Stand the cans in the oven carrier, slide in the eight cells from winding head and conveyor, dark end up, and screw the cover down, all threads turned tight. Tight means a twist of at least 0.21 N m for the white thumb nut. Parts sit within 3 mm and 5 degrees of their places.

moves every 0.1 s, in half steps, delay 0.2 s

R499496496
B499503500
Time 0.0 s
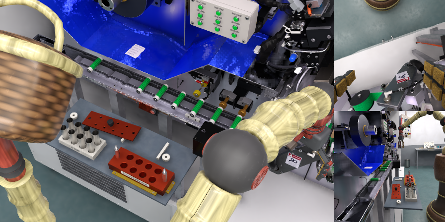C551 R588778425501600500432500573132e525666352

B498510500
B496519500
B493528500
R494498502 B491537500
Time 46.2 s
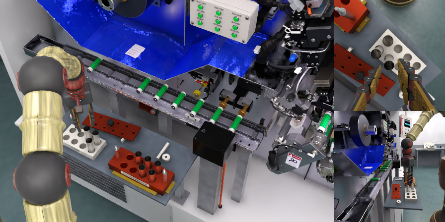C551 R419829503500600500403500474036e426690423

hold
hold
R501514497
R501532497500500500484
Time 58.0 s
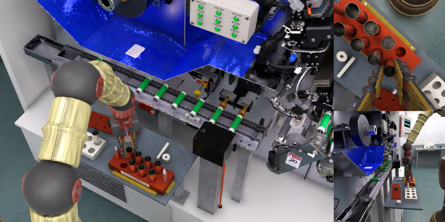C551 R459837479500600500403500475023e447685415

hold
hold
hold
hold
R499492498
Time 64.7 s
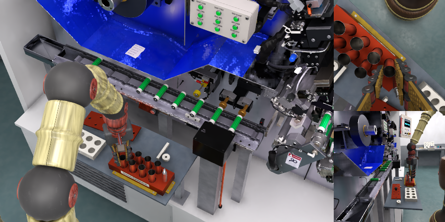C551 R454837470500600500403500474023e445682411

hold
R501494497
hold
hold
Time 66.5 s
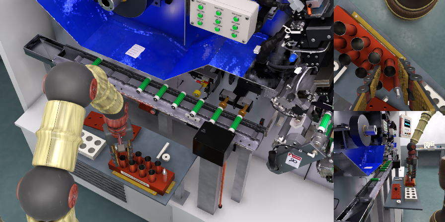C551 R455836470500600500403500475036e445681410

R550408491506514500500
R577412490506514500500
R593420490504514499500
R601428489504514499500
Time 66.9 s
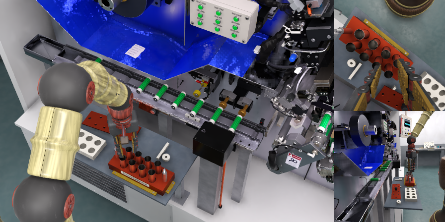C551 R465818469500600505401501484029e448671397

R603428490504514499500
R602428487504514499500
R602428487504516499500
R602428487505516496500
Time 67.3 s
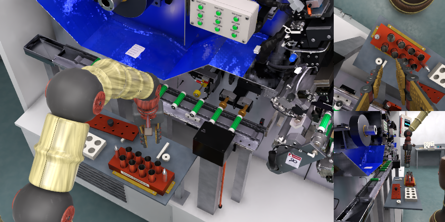C551 R487803467501600508400501494028e454665388

R603430489505514496500
R605434488504514499500
R609436488504514499500
R611440488506514498500
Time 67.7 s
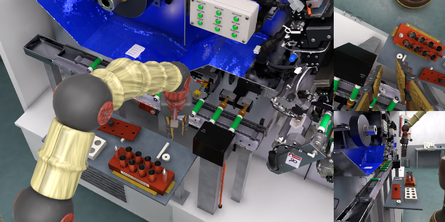C551 R509788465503599512400502506028e459662382

R611444488506514498500
R612450485506514498500
R616456485505516496500
R618462485505516496500
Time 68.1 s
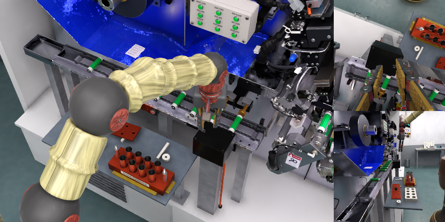C551 R533776462504599516401502516028e467663380

R619466487506514498500
R618472485506514498500
R620476484506514498500
R620480484506514498500
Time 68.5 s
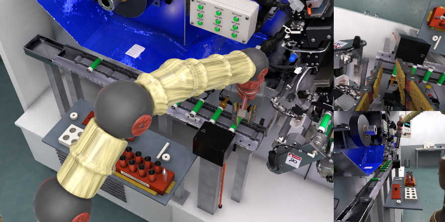C551 R559769460507598518404502527028e479667381

R621484486507516495500
R621486486507516495500
R620484484506514498500
R622490488506514498500
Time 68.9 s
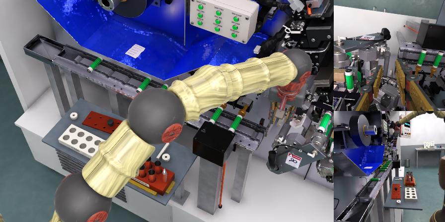C551 R586766457510597521407501538028e494676383

R620502495507516497500
R594520505507514495500
R556536517505512496500
R520532520503508497500
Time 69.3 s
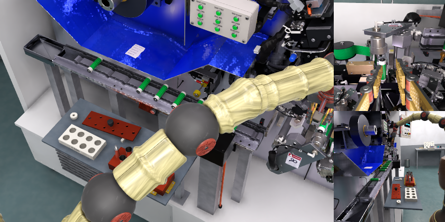C551 R611767456512596524412500547028e511691386

R500512511
R493498503
hold
hold
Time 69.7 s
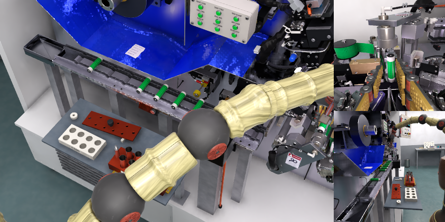C551 R614771458514596525414500550028e513695388

hold
hold
R494498500
R492498501
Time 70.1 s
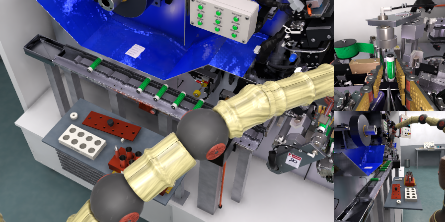C551 R614772458515596525414500550028e513695388

hold
hold
hold
R498510501
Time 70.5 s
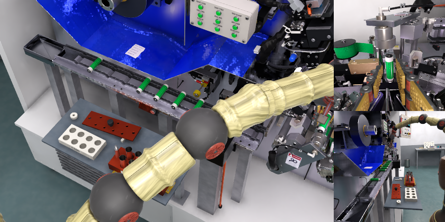C551 R614772459515596525414500550028e513695388

R498524505
R498528507
R500524506502500499472
R499520503
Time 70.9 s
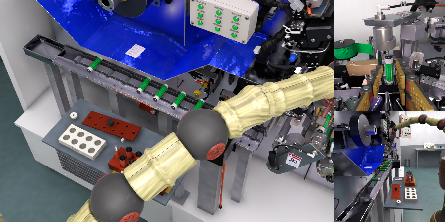C551 R614776460515596525414500550028e514697389

R498518501500500500500
R498508501
R498502501
hold
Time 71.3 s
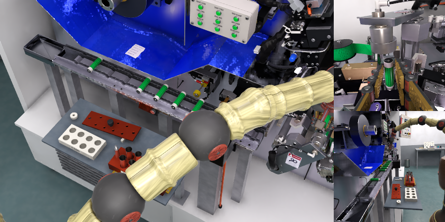C551 R615781461514596525413500550020e514698390

hold
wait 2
R497496497
R495494498
hold
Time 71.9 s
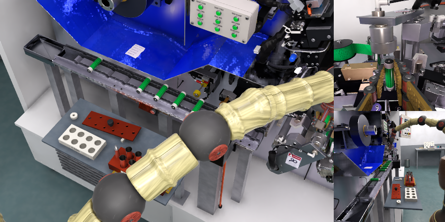C551 R615781461515596525413500550019e514698390

hold
hold
R493484492
R491474486
R484464480
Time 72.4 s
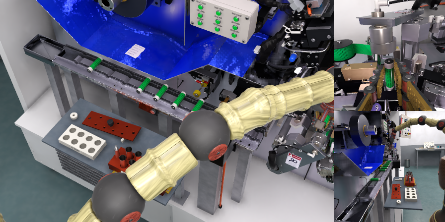C551 R614781461514596525413500550019e514697389

R479464478
R484456480
R488452485
R488450485
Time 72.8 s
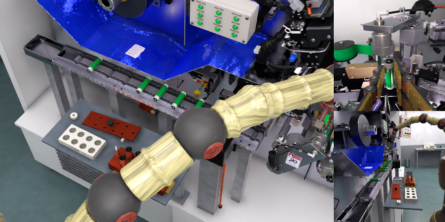C551 R611774457515596526414500550019e510691386

R479454478
R454466453
R428478429
R404484429498504507500
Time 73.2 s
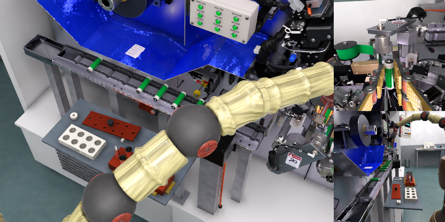C551 R608765453515596525414500550019e504682382

R390488448495510515500
R385496484490516525500
R381502513489522534500
R380502529489526538500
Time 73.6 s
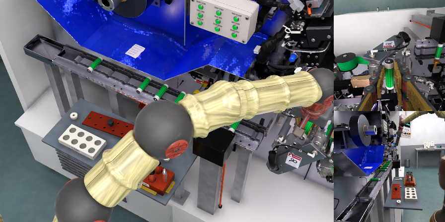C551 R587762439511597524416496555019e490669374

R378500527490526540500
R374500524490526540500
R374502524490526540500
R377506526490528540500
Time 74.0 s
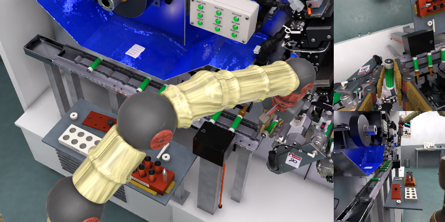C551 R561763445488598516432480570019e484667377

R379514525492528540500
R380522527492528540500
R381528526490528540500
R385534525490526540500
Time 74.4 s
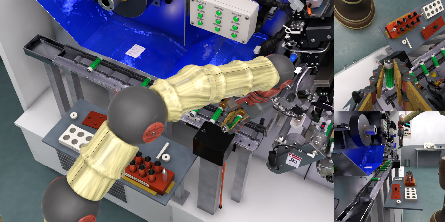C551 R535766450465592515455469584019e481666379

R387540524492526540500
R391546523492528540500
R393552522492528540500
R397558522491528538500
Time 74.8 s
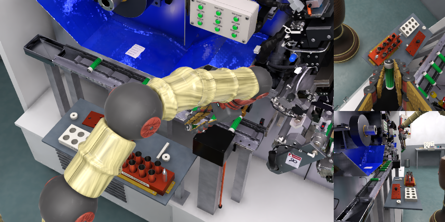C551 R510775456443580517482467593019e480669383

R399562522491528538500
R399564521491528538500
R401564521491528538500
R402564523493528537500
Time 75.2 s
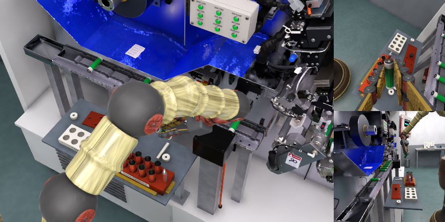C551 R487788461427564525510473596019e482675389

R401564521493528537500
R408572518491528538500
R425578516491528538500
R454574509492524531500
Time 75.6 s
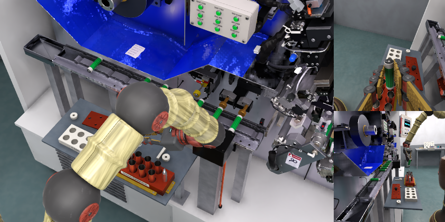C551 R466803466419544537535486593019e484686399

R482560505495518521500
R497532499498510511500
R499510498
R499498498500500500500
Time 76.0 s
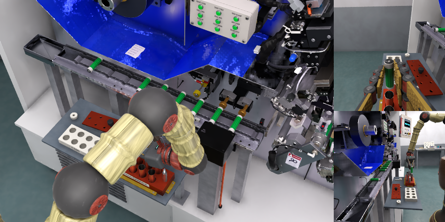C551 R457817468417530548550499587019e490700406

hold
hold
R501502497
R502506495
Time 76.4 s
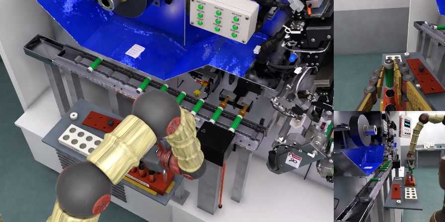C551 R457818468417530548550500587019e490700406

R502508495
R502508495
R502508493
R500506494
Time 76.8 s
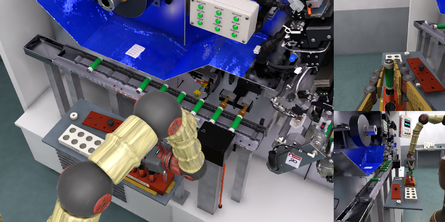C551 R458820468417529548550500587019e491702406

R500506496
R499506498
R499506498
R499508496
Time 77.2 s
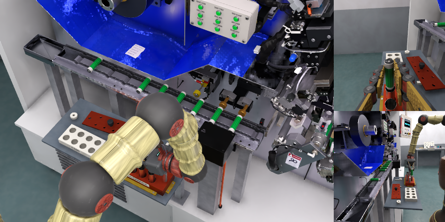C551 R458822467417529548550499587019e492704407

R499496498500500500500
R497496499499500498500
hold
hold
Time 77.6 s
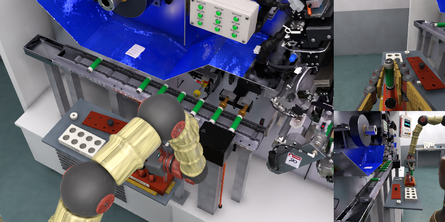C551 R458822467417528548550500587019e492704407

hold
hold
R499492496
R499486496499500498500
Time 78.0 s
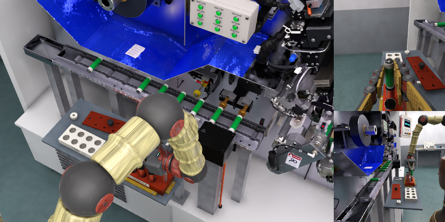C551 R458822467417529548550499587019e491704407

hold
R501492497500500500500
R501496497
hold
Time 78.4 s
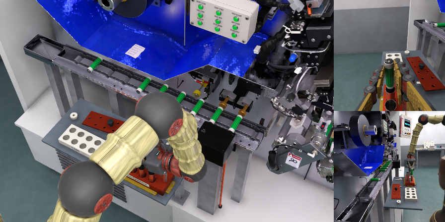C551 R458821467417530548550499587019e491702406

hold
hold
R500496496
R502496495
hold
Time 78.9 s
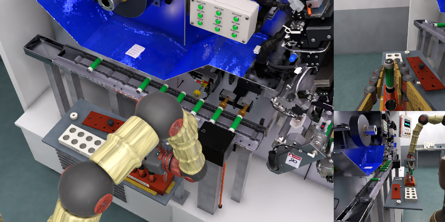C551 R458821467417530548550500587019e491702406

hold
hold
R502496495
R506496493
R508498493
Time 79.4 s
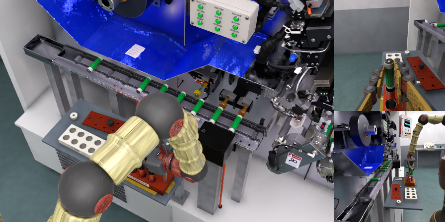C551 R458821467417530548550500587019e491702406

R505502496
R501504497
R499506498
R499506498
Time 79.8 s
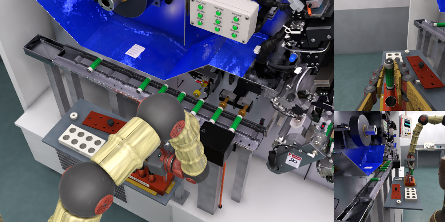C551 R460821466417529548550500587019e492703406

R501506497
R500508496
R500508496
R499508498
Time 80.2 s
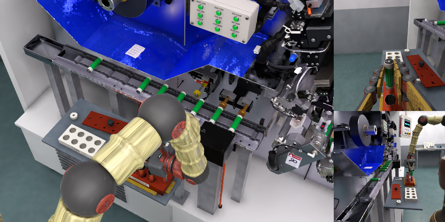C551 R460823467417530548550500587019e493705407

R499508498
R499508496
R500508496
R501508497
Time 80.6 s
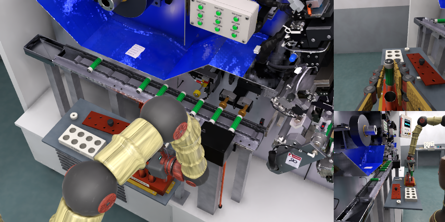C551 R460826467417530548550500587019e494707408

R499508498
R499506498
R499506498
R501508497
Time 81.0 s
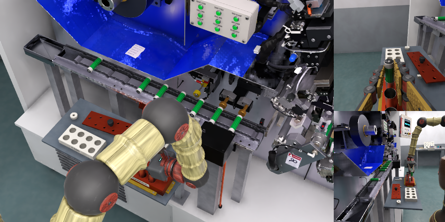C551 R460829466417529548550500587019e494709408

R500506496500500500510
R500502496500500500509
hold
hold
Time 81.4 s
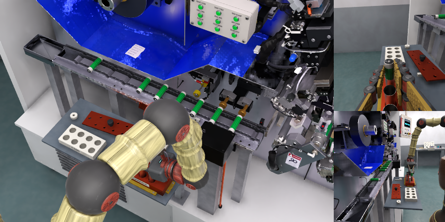C551 R460831466417529548550500587019e495711409

hold
R499496498
hold
hold
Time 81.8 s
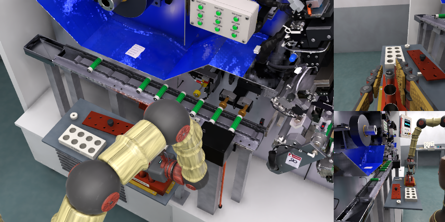C551 R460831466417530548550500587028e495711409

hold
hold
R501472497503492490500
R505446496507484478500
R521428498511476466500
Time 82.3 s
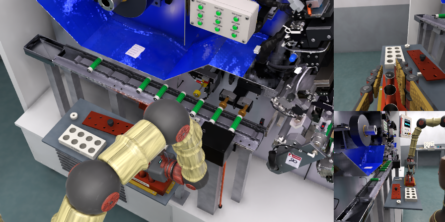C551 R460831466417530547549499587028e494709408

R537428501510470460500
R562434506511468457500
R581444510511466455500
R592448510511466455500
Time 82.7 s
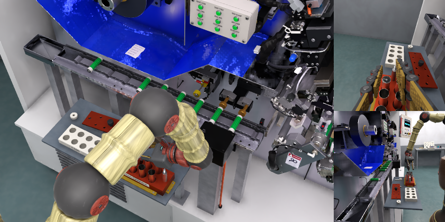C551 R465816467420548535530482594028e486690402

R593450509511466457500
R593454507511466457500
R595458508511468455500
R596462510511468455500
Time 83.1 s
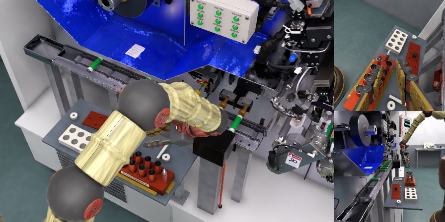C551 R485806469432570522499469595028e483682398

R598466510511468455500
R600472511513468455500
R603478512513468455500
R603484512511468455500
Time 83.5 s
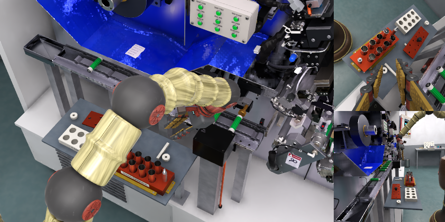C551 R506799471454588515466467588028e481677396

R605488511511468455500
R605490511513468455500
R603494512512468453500
R592508516512468453500
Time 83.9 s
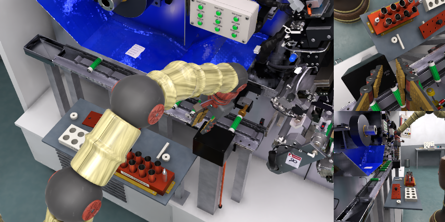C551 R529796475481597515437476574028e481677395

R575524523511468455500
R549534522510474464500
R525532520507482474500
R510520509505490485500
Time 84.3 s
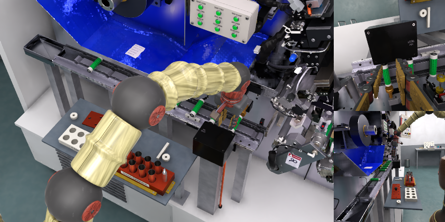C551 R547799479507597522417494555028e481679396

hold
R500496496501500497500
hold
hold
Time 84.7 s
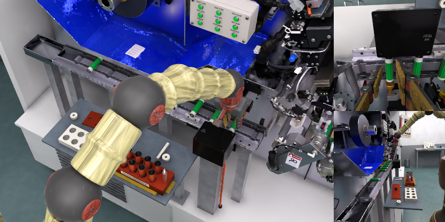C551 R549803481514596525413500550028e481679397

hold
hold
R501498497
hold
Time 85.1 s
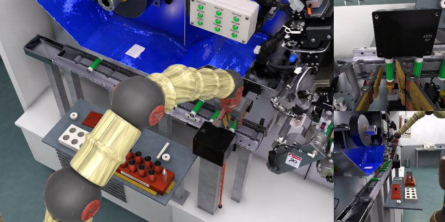C551 R549803481515596525413500550028e481679397

hold
hold
R503510501
R504522505
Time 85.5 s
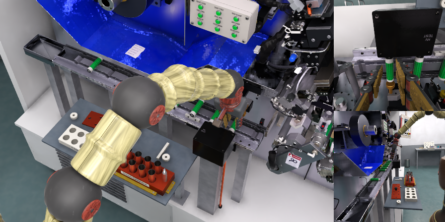C551 R549804481515596525413500550028e481680397

R504526505
R504522505500500500472
R503520501
R503516501
